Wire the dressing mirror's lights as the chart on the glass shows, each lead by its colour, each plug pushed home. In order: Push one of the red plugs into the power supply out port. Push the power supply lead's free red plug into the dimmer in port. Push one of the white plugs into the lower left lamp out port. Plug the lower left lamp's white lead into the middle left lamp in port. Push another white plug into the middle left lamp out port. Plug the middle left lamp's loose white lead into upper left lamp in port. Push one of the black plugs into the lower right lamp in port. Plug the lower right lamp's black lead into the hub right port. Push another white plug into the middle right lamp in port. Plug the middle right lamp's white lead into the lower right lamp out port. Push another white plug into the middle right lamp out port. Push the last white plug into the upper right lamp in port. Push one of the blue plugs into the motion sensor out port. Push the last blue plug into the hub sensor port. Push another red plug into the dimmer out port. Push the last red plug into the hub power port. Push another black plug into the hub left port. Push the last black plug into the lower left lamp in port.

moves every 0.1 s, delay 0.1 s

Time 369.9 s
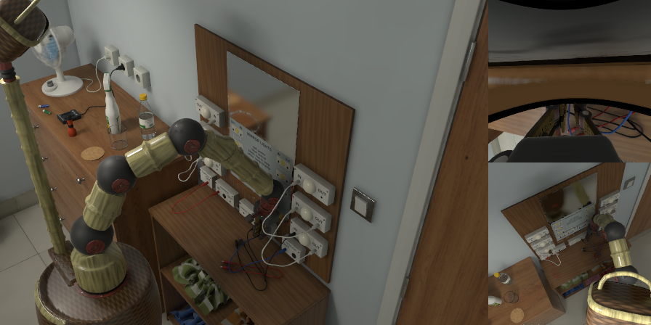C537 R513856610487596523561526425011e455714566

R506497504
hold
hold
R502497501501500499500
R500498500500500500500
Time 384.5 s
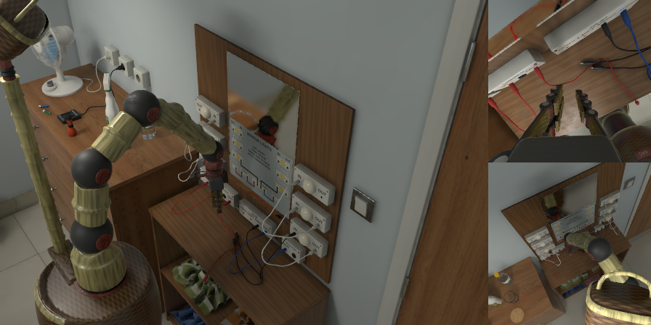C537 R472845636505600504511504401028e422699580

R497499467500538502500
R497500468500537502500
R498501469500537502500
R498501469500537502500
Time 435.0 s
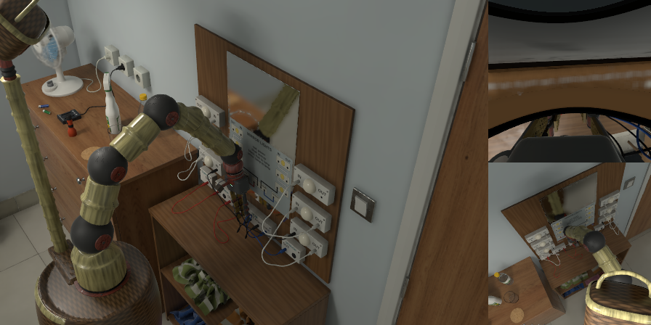C537 R497851631517598487561479423028e435708588

R501509497
R500504498
hold
hold
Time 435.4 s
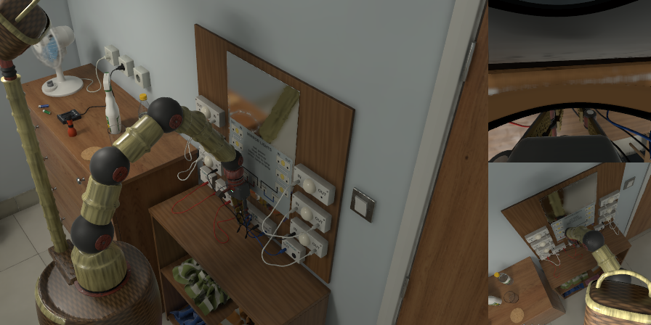C537 R498856630518598487560479423022e436710589

R500498499500500500478
hold
hold
hold
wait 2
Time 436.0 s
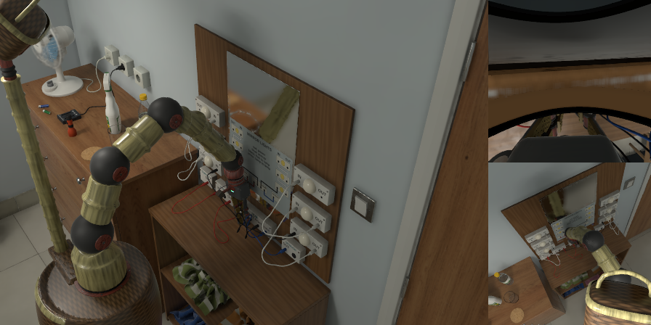C537 R498856630518598487560479423018e436710590

hold
hold
hold
hold
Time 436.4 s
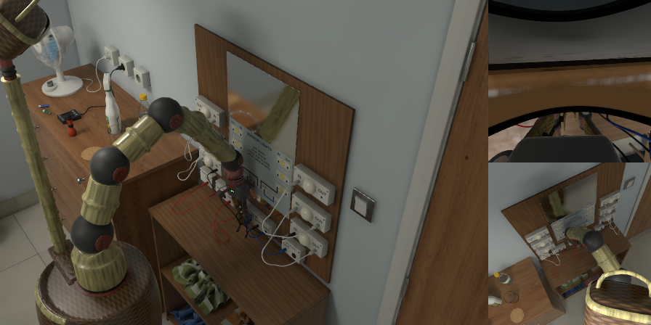C537 R498856630518598487560479423011e436710590

hold
R501498500
R502498501
R503498502
R504497503
R504497503502499499500
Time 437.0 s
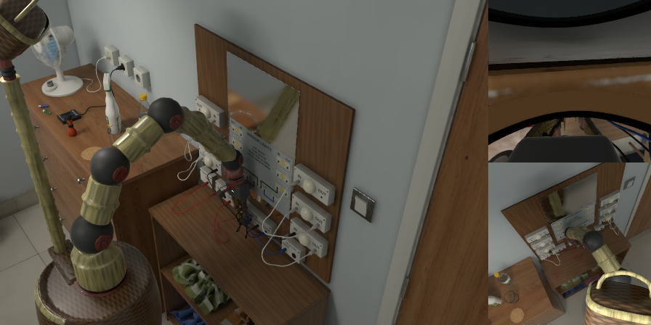C537 R498856630517598487560479423010e437711590

R504497503502499499500
hold
R504497503
hold
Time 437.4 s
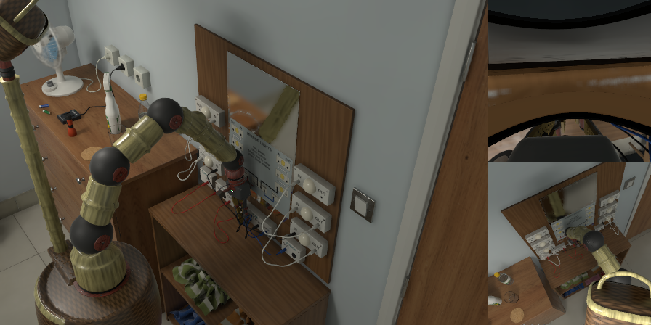C537 R498856630517598487561479423010e437711590

R502498501
R500499500501500499513
hold
hold
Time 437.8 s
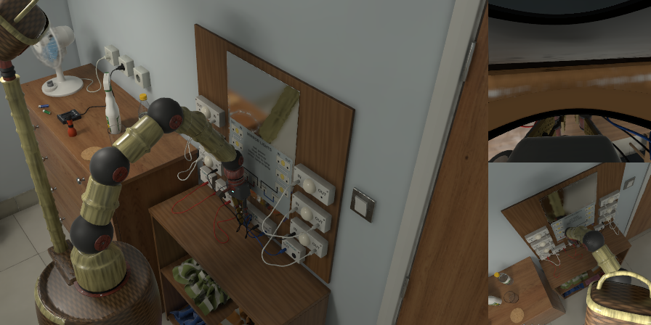C537 R498856630518598487560479423010e437711590

hold
hold
hold
R499495498
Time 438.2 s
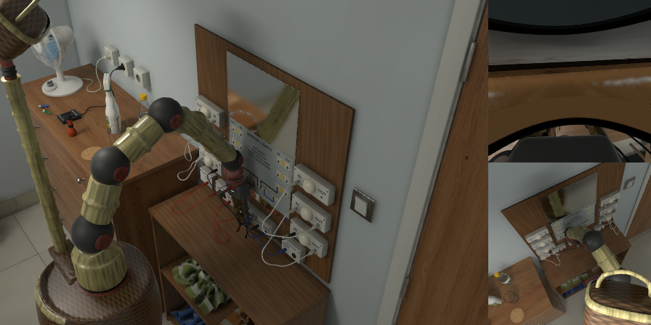C537 R498857631518598488560479423024e436711590

R497485499
R494472501
R490456503
R488445503
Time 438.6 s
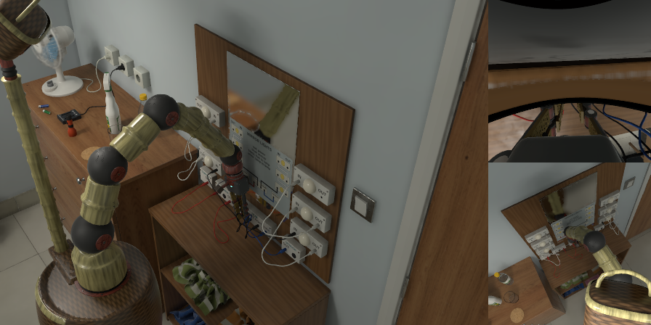C537 R496849631518598488560479423024e434707588

R487440503
R486439502
R483439501500500502500
R481440499500500502540
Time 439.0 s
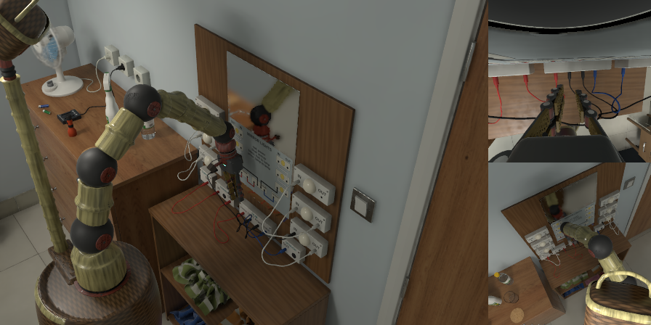C537 R490823633518598488560479423024e423694580

R476443492501500503540
R469448485501500504540
R462457476502501504540
R457465471502501504540
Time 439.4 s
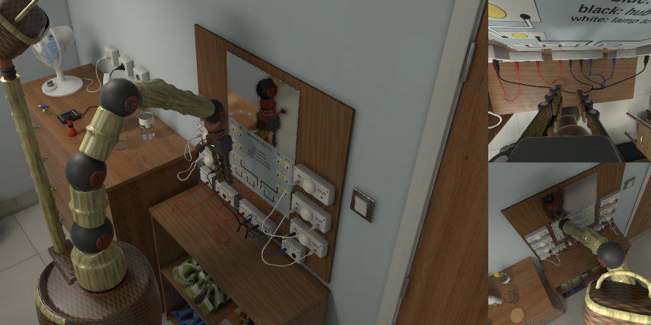C537 R479801629515598491561483423033e410683568

R454474468502500505540
R455480468501500505540
R460487470500500503540
R466491474500501502540
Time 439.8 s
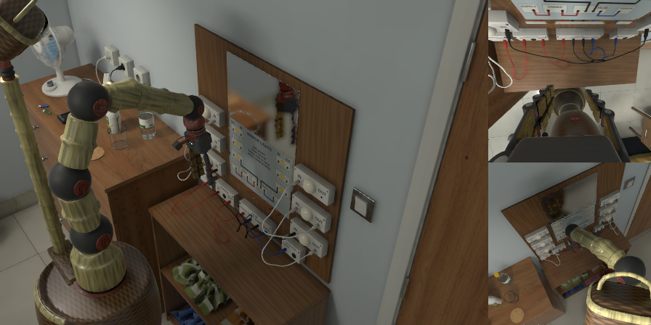C537 R459791616511599494562489422068e394675551

R474495479500501502540
R482497484500500502540
R490499491499500501540
R496499496499500501533
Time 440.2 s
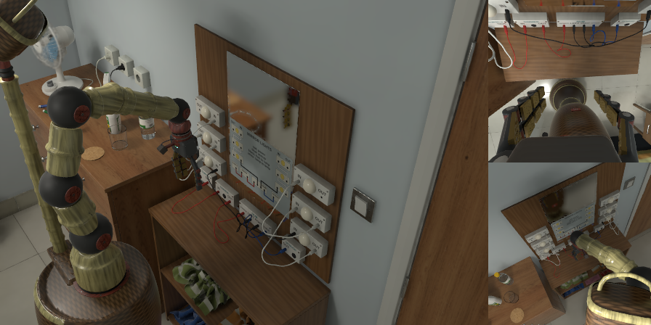C537 R449789608509599495562490422103e385674540

hold
hold
hold
hold
